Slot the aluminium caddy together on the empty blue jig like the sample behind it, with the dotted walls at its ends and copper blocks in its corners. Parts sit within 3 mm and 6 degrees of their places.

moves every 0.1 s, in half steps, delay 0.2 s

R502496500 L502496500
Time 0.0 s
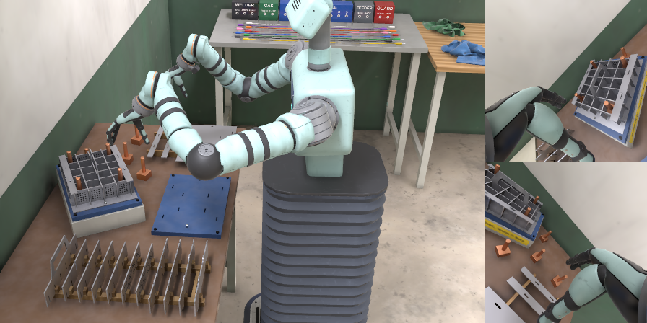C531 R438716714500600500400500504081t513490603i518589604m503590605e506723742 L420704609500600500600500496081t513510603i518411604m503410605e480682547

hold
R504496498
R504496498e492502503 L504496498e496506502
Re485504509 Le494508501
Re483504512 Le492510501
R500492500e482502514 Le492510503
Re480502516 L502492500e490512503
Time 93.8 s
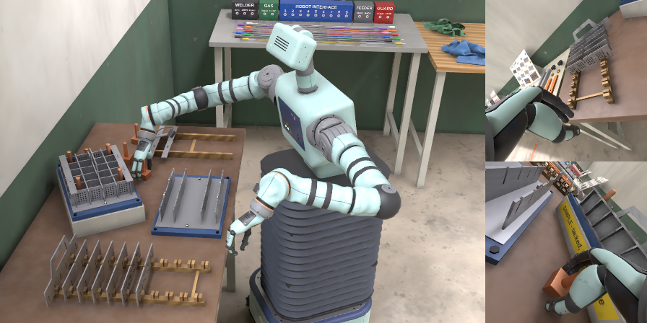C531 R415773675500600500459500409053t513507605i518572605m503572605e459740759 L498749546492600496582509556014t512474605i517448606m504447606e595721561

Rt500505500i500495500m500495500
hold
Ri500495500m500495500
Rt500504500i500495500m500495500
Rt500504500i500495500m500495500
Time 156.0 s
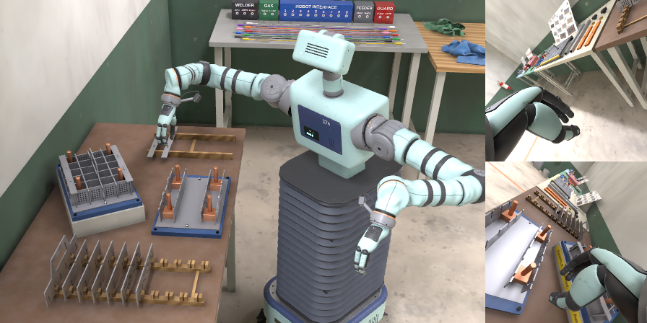C531 R439735669500600500455500411031t513517604i518561605m503561605e466713758 L573749526494600493558509581014t512474605i517448606m504447606e657720574

B520540418
B520540418
B519540418
B519539420
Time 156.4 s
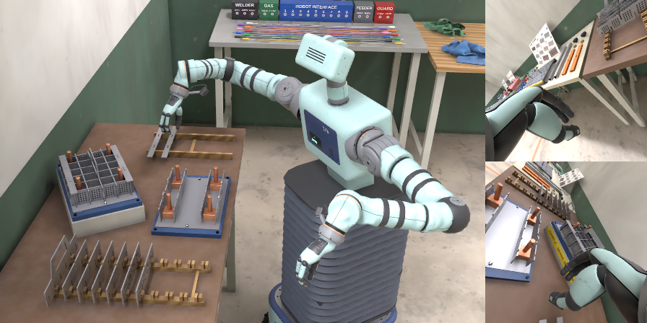C531 R442735688500600500434500424031t513517604i518561605m503561605e490713768 L536749516493600495576509564014t512474605i517448606m504447606e630720542

B519538423
B518537425
B516535429
B515532433
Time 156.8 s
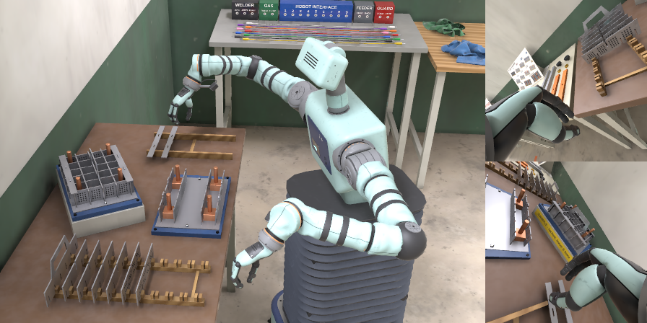C531 R449735705500600500418500443031t513517604i518561605m503561605e514713771 L498749516492600497589509544014t512474605i517448606m504447606e595720517

B515530438
R502498504 B513528443
B511525449
B510522456
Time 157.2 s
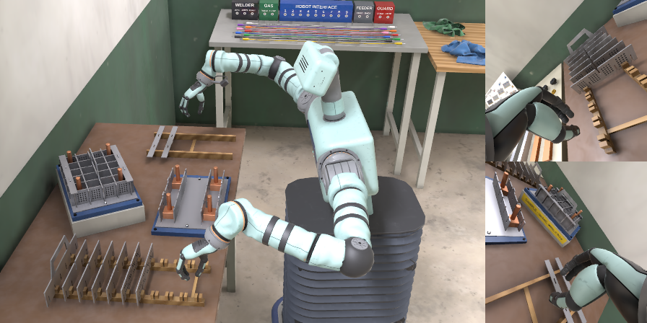C531 R458735718500600500408500461031t513517604i518561605m503561605e536713769 L467749522491600499597509524014t512474605i517448606m504447606e562720504

B508519463
B506515470
B505511478
B504507485
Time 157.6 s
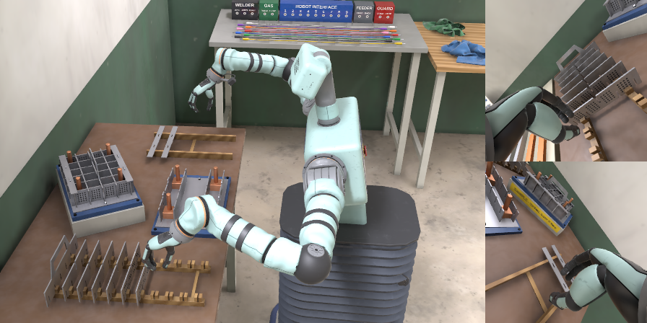C531 R465735725500600500403500474031t513517604i518561605m503561605e549713765 L447749530491600500599508511014t512474605i517448606m504447606e539721499

B502504493
hold
hold
hold
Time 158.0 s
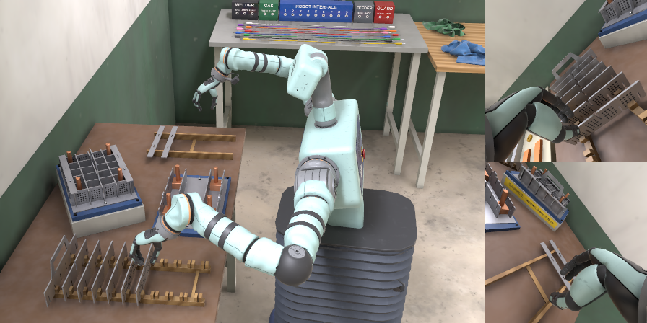C531 R467735728500600500402500479031t513517604i518561605m503561605e554713763 L440749534491600500599508506014t512474605i517448606m504447606e530721498

hold
hold
L497508506500504500500
L493522511500506500500
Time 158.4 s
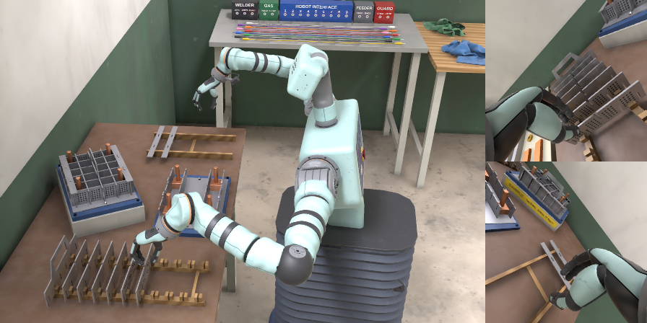C531 R467735728500600500402500479031t513517604i518561605m503561605e554713763 L440749534491600500599509506014t512474605i517448606m504447606e531721498

L486532517498508500500
L486536519498510502500
L491534513500508502500
L497530506
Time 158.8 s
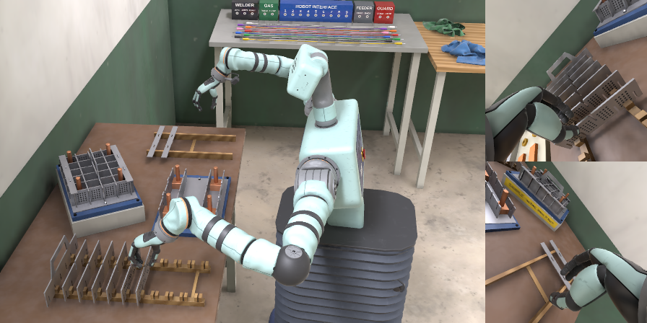C531 R467735728500600500402500479031t513517604i518561605m503561605e554713763 L438754536492600500600508502014t512474605i517448606m504447606e528721499

L500524502500502500500
L502520500
L502510500
hold
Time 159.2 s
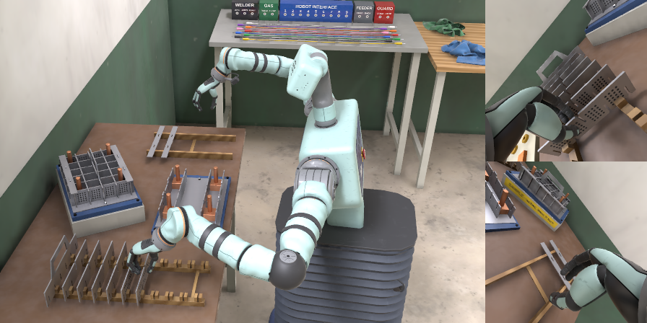C531 R467735728500600500402500479031t513517604i518561605m503561605e554713763 L436761538492600500600508498014t512474605i517448606m504447606e527726499

hold
Lt500496500i500504500m500503500
Lt500494500i500506500m500506500
Lt500494500i500506500
Lt500494500i500506500m500506500
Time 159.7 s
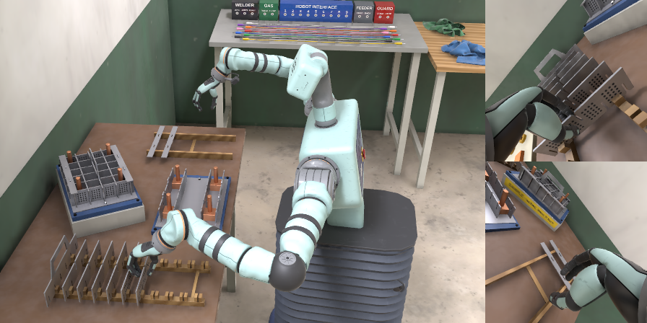C531 R467735728500600500402500479031t513517604i518561605m503561605e554713763 L436763538491600500600509498013t512473605i517448606m504448606e527727499

Lt500494500i500506500m500506500
Lt500498499i500502499m500501499
Lt501494497i500504498m500501498
Lt501492496i500504498m500501498
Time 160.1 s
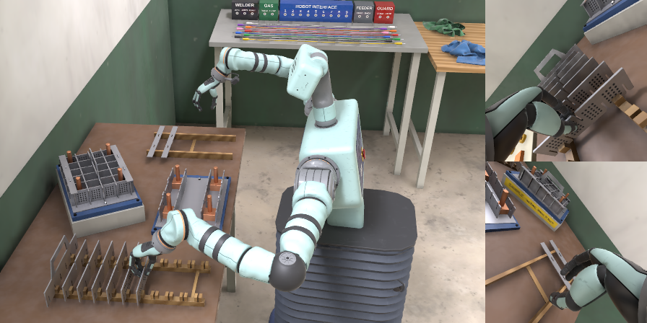C531 R467735728500600500402500479031t513517604i518561605m503561605e554713763 L436763538491600500600509498001t512468605i517455606m504454606e527727499

Li500502498
L504494500i500502499
L504478498504500500500t501492498i500502499
L504456498508500501500
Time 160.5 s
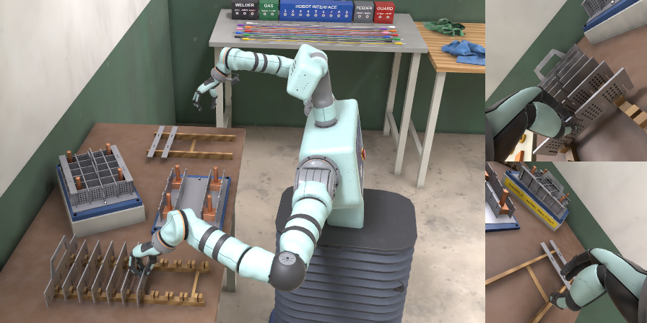C531 R467735728500600500402500479031t513517604i518561605m503561605e554713763 L436763538491600500600509498000t512468604i518457606m504455605e527727499

L504430498506500501500
L504412502e490454501
L505404515500506500500
L507410529500512500500
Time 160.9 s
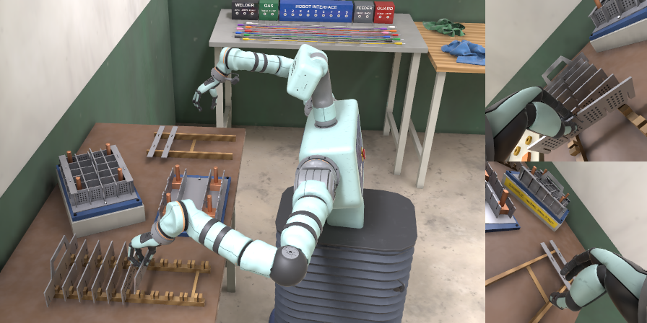C531 R467735728500600500402500479031t513517604i518561605m503561605e554713763 L436752538491600504600509498000t512468605i518457606m504454605e528722499

L512442556500522500500
L520478580500532500500
L523494591502536500500e475482511
L521496593502536500500e465502512
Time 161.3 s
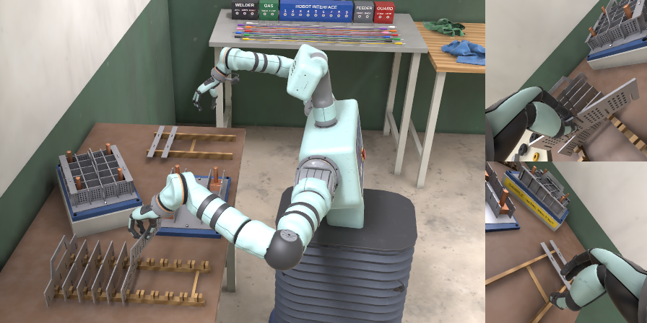C531 R467735728500600500402500479031t513517604i518561605m503561605e554713763 L438737548492600505599509486000t512468605i518457606m504454605e525711500

L521498593502536500500e452520515
L520498595502538500500e446536521
L520498595502538500500
L520496595502538500500
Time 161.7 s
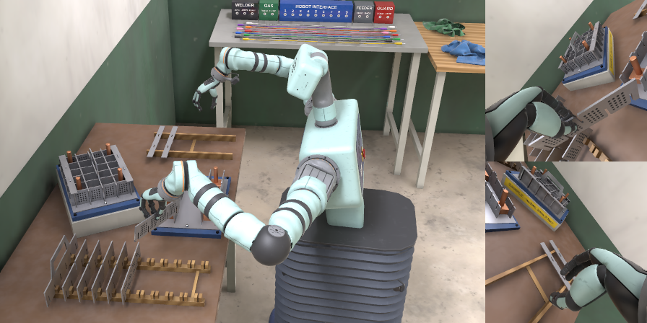C531 R467735728500600500402500479031t513517604i518561605m503561605e554713763 L442737568493600507591509460000t512468605i518457606m504454605e518710503

L520496595500538500500
L522496595502538500500
L522496595502538500500
L520496595502536500500
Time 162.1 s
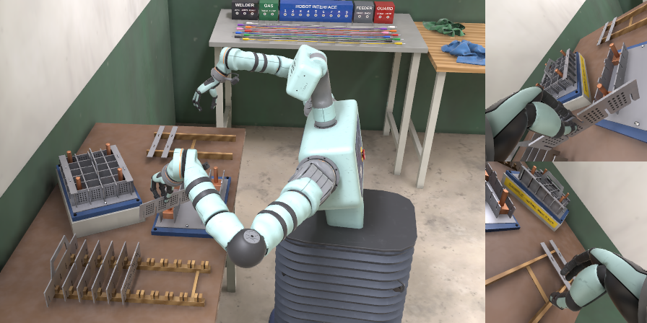C531 R467735728500600500402500479031t513517604i518561605m503561605e554713763 L446737588496600508576508436000t512468605i518457606m504454605e505718509

L520496595502536500500e437532568
L521496593502536500500e440530572
L521496593502536500500e446522575
L521496593500536500500e450518579
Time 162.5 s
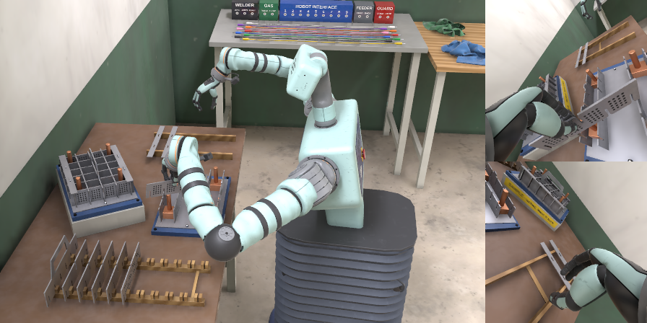C531 R467735728500600500402500479031t513517604i518561605m503561605e554713763 L450736609498600509556509417000t512468605i518457606m504454605e491724522

L521496591500536500500t503492497i500502498m500501500
L521496593502536500500
L521496593502536500500
L521496591502536500500
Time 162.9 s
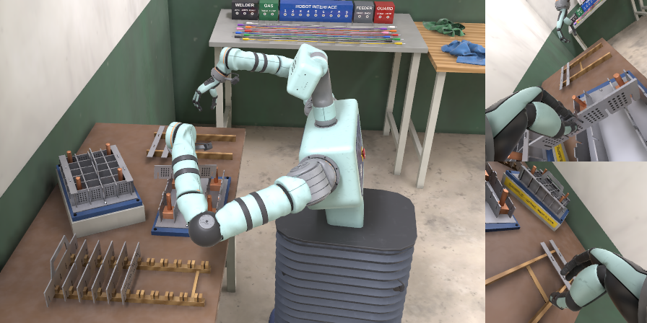C531 R467735728500600500402500479031t513517604i518561605m503561605e554713763 L454737630501600509531508405000t512468605i518457606m504454605e479727539

L521496591502536500500
L519500586502534502500e484512595
L515518566502526502500
L512540543502518500500
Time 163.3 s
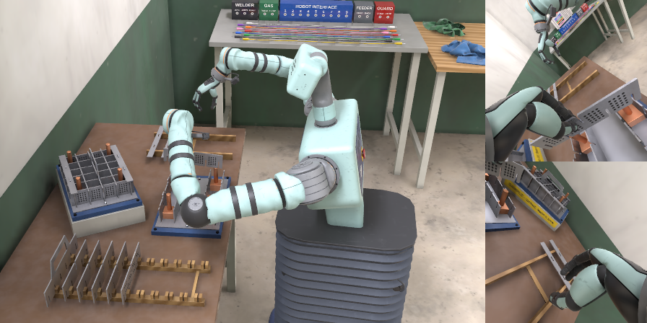C531 R467735728500600500402500479031t513517604i518561605m503561605e554713763 L458736651504600508504508400000t513468604i518458606m503454605e472728559

L506546519
L502538502
L500520496
L502504496
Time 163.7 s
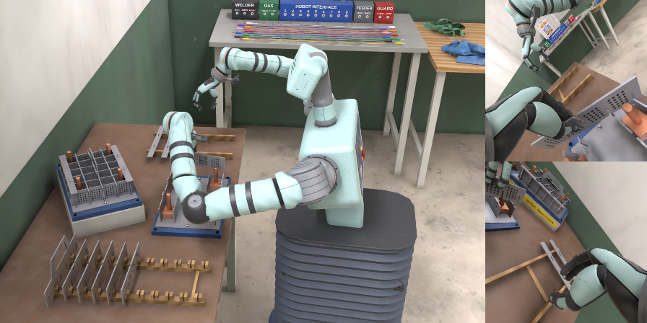C531 R467735728500600500402500479031t513517604i518561605m503561605e554713763 L460745659505600508492508401000t513468604i518458606m503454605e472733570

hold
L502496498
hold
hold
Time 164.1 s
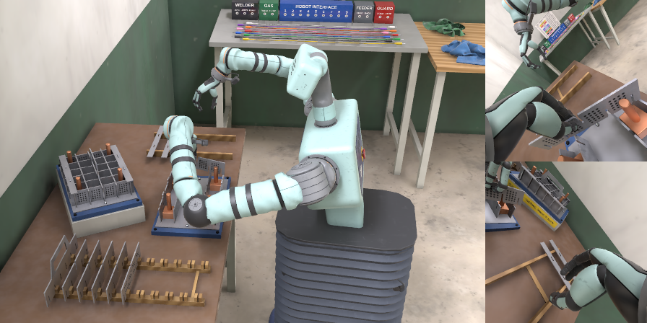C531 R467735728500600500402500479031t513517604i518561605m503561605e554713763 L460747659505600508492508401000t513468604i518458606m503454605e473736569

hold
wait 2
L500496496
hold
hold
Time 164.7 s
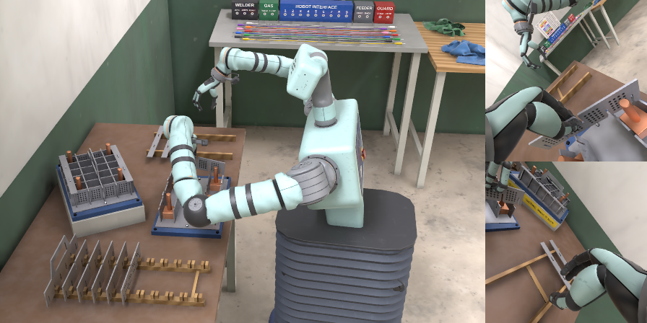C531 R467735728500600500402500479031t513517604i518561605m503561605e554713763 L460747659505600508493508401000t513468604i518458606m503454605e473735569

hold
hold
L502498498498498498500
L502498498496494498500
L502500498496490498500
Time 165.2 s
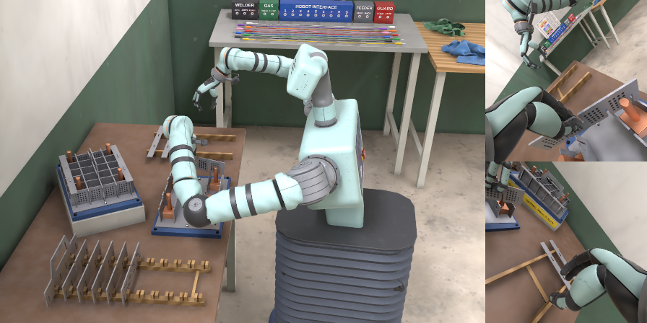C531 R467735728500600500402500479031t513517604i518561605m503561605e554713763 L460747659505600508493508401000t513468604i518457606m503454605e473735569

L502500498494490495500
L502500498494490495500
L500498500494490495500
L500498500494490495500
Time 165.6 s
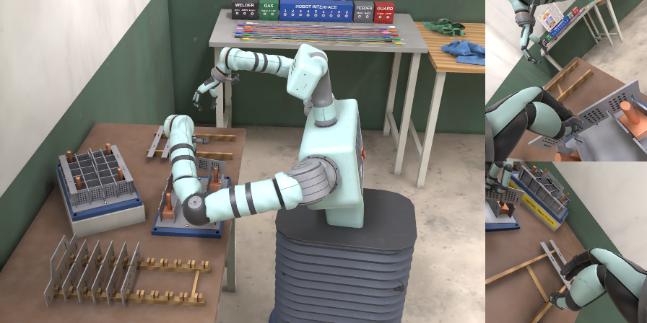C531 R467735728500600500402500479031t513517604i518561605m503561605e554713763 L460748659507600504500504400000t513468604i518457606m503454605e473734569

L502500498494490495500
L502500498496492496500
L502498498496492496500
hold
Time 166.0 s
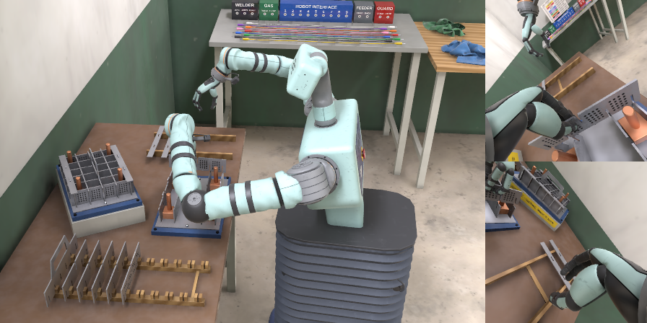C531 R467735728500600500402500479031t513517604i518561605m503561605e554713763 L460748659511599501507500400000t513468604i518457606m503454605e472732570

hold
hold
L500506496502500500500
L500516496504500498500
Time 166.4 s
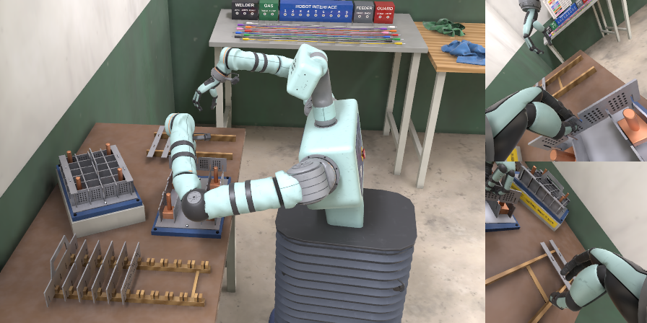C531 R467735728500600500402500479031t513517604i518561605m503561605e554713763 L460748659513599500510499401000t513468604i518457606m503454605e472731570

L500522498
L502526498502502500500
L502528498
L502524498
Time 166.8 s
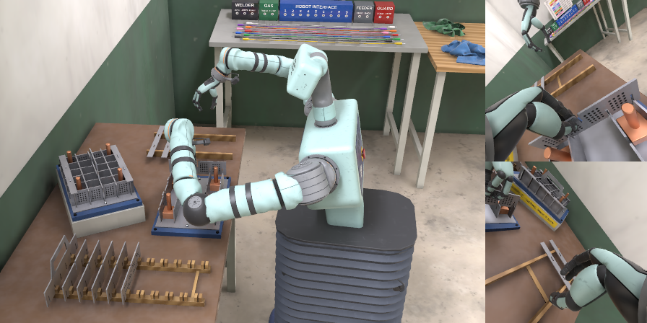C531 R467735728500600500402500479031t513517604i518561605m503561605e554713763 L460753659513599502510500401000t513468604i518457606m503454605e473735569

L502512498
hold
hold
hold
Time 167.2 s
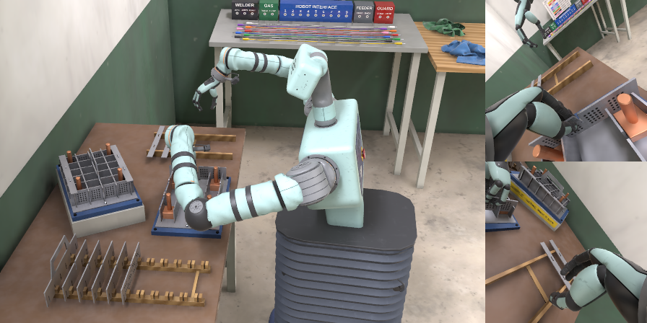C531 R467735728500600500402500479031t513517604i518561605m503561605e554713763 L460758659513599502509501400000t513468604i518457606m503454605e474738569

L502506496502500500500
L502516496t501492498i499503498m500502499
L502518498504500500500
L500516498
L502508496502500500500i500502498
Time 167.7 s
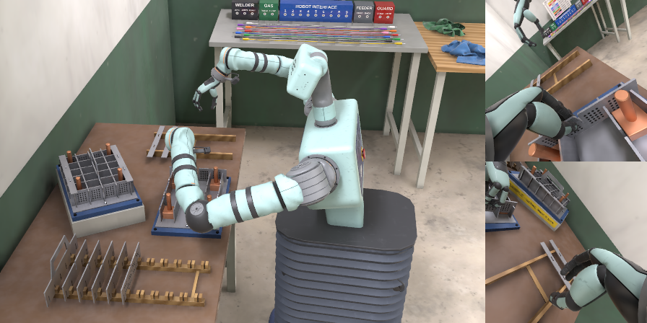C531 R467735728500600500402500479031t513517604i518561605m503561605e554713763 L460760659513599503509502400000t513468604i518457606m503454605e474740568

Lt501494498i500499500
Lt500498500i500501500m500501500
Lt500501500i500499500m500499500
Lt500501500i500499500m500498500
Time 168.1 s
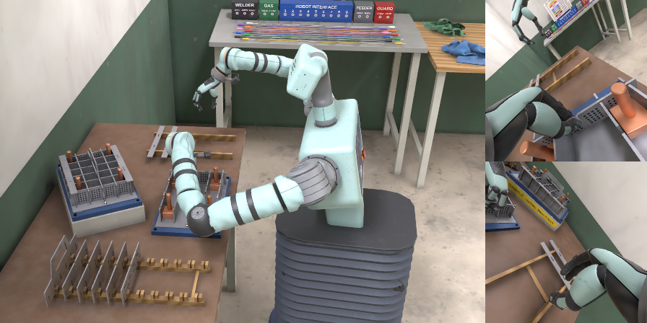C531 R467735728500600500402500479031t513517604i518561605m503561605e554713763 L460762659513599504509503400000t512468605i517457606m503454605e475742568

Lt500502500i500498501m500498500
Lt500503500i500497501m500497500
Lt501506500i500492500m500494500
L500496498t501504500i500490500m500495500
Li500490500m500497500
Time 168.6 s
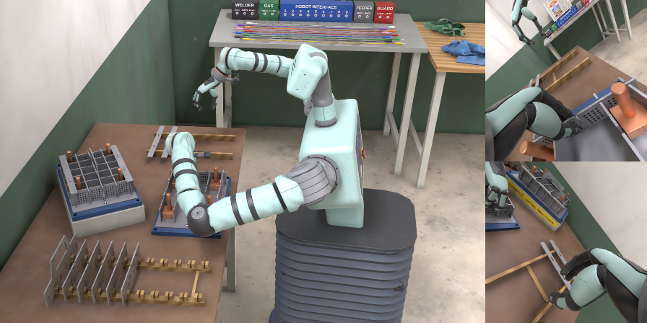C531 R467735728500600500402500479031t513517604i518561605m503561605e554713763 L460762659513599504509503400006t512471605i517455606m503451605e475742568

Li500496499
Li500500499
hold
hold
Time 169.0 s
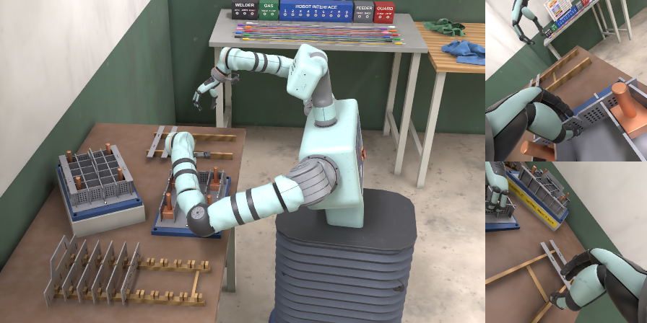C531 R467735728500600500402500479031t513517604i518561605m503561605e554713763 L460762659513599504509503400015t513475605i517447605m503447605e475742568

hold
L502478498t500499499
L502458496
L503436494
L499422488500496500500e488458501
L490438457500486500500
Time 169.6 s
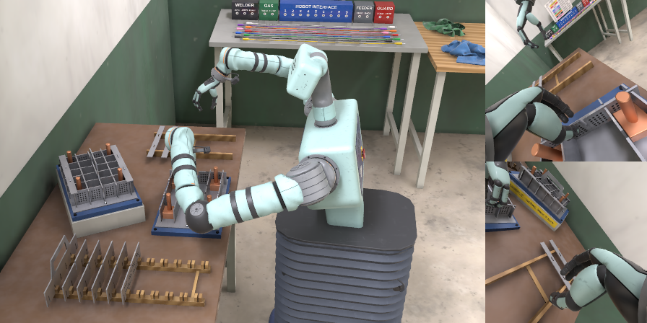C531 R467735728500600500402500479031t513517604i518561605m503561605e554713763 L460756659513599504509503400014t513474604i517447605m503447605e474739568

L482464422500474502500
L476484401500468502500
L474492397498466504500
L474498397498464504500
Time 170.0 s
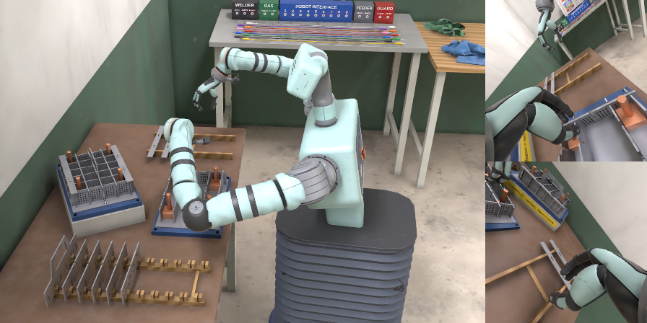C531 R467735728500600500402500479031t513517604i518561605m503561605e554713763 L457745648511599506523503403014t513474604i517447605m503447605e473732560

L474498399498464502500e533496415
L474498399498464502500e538494422
L474498397498464502500e544488422
L474498397498466504500e548484429
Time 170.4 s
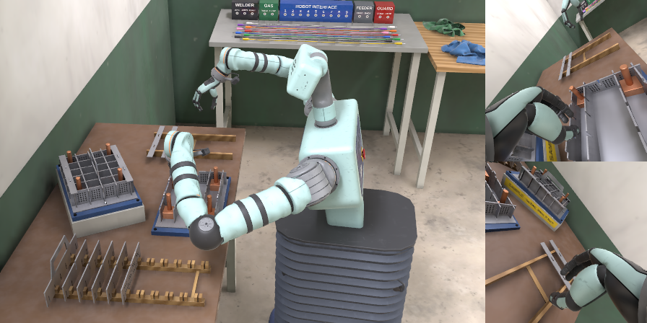C531 R467735728500600500402500479031t513517604i518561605m503561605e554713763 L451745625507599508548503413014t513474604i517447605m503447605e480730539

L474500397496466504500e549484435
L474498399496464502500
L474498399498464502500
L476498399498466504500
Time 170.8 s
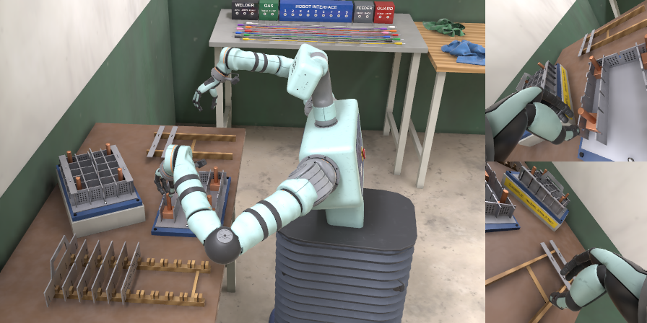C531 R467735728500600500402500479031t513517604i518561605m503561605e554713763 L445745603502600507570504428014t513474604i517447605m503447605e490727523

L476498399498466504500
L474498401498464504500
L474498401496464504500
L474498399496464504500e543472474
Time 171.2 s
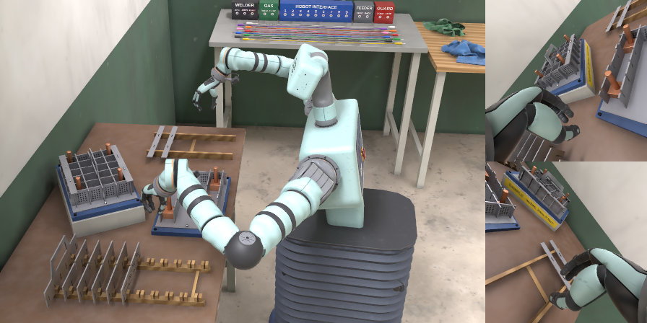C531 R467735728500600500402500479031t513517604i518561605m503561605e554713763 L439745581498600507586505449014t513474604i517447605m503447605e503721511

L476498399498464504500e538476480
L476496401498464504500
L476498401498466504500
L477506407498468504500
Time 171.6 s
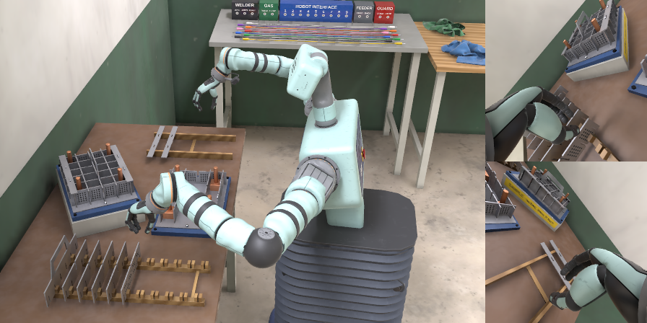C531 R467735728500600500402500479031t513517604i518561605m503561605e554713763 L433746559494600504596506475014t513474604i517447605m503447605e514714504

L482516420496472504500
L489526451498482502500
L498532482
L500520496
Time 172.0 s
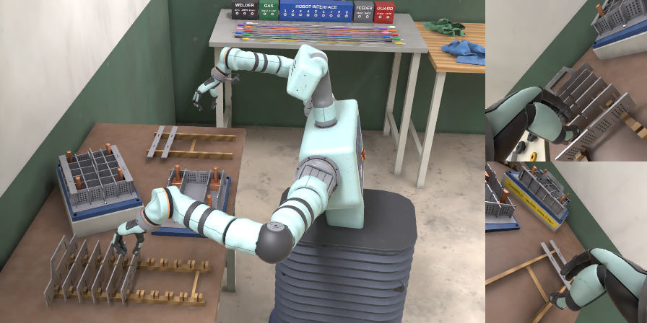C531 R467735728500600500402500479031t513517604i518561605m503561605e554713763 L427748540491600501600509496014t513474604i517447605m503447605e519708502

L502504500498498502500
L504498500
L504496500500500500500
hold
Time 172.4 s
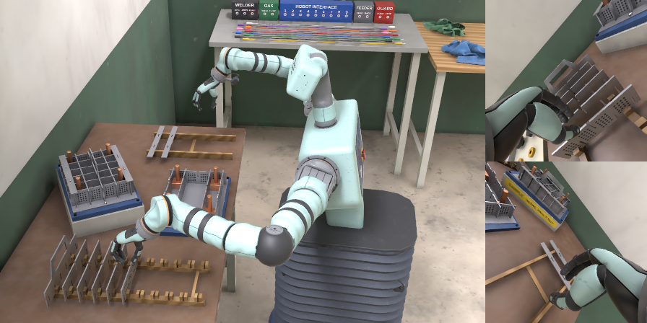C531 R467735728500600500402500479031t513517604i518561605m503561605e554713763 L427752539491600500600509498014t513474604i517447605m503447605e519710502

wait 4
L504496500
hold
hold
L502512500
L502528500
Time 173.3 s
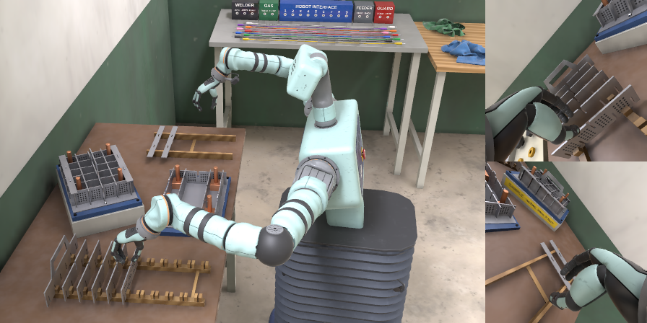C531 R467735728500600500402500479031t513517604i518561605m503561605e554713763 L427752539491600501600509498014t513474604i517447605m503447605e519710502

L502534498
L502534498
L502528498
L504520500
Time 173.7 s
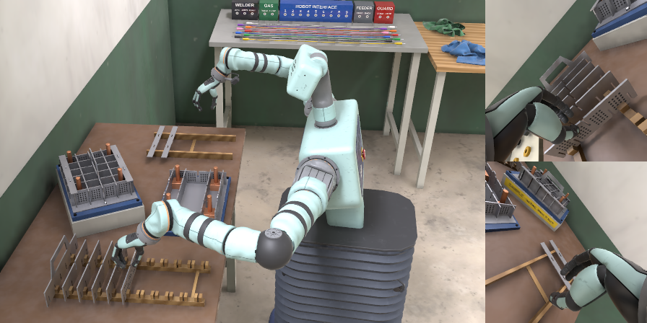C531 R467735728500600500402500479031t513517604i518561605m503561605e554713763 L427757539491600501600509498014t513474604i517447605m503447605e519713502

L504510500
hold
hold
Lt500499500i500502500m500503500
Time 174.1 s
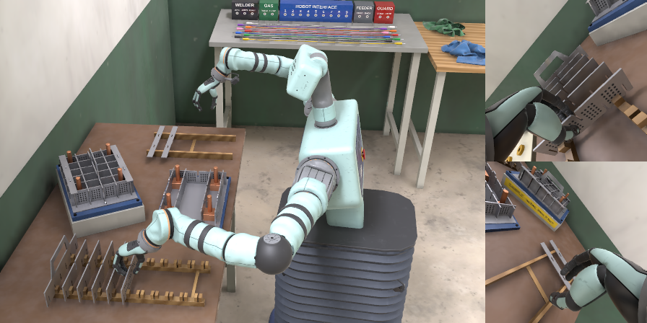C531 R467735728500600500402500479031t513517604i518561605m503561605e554713763 L427763539491600501600509498014t513474604i517447605m503447605e519716502

Lt500496500i500505500m500505500
Lm500505500
Li500505500m500505500
Lt500497500i500505500m500505500
Lt500497500i500505500m500506500
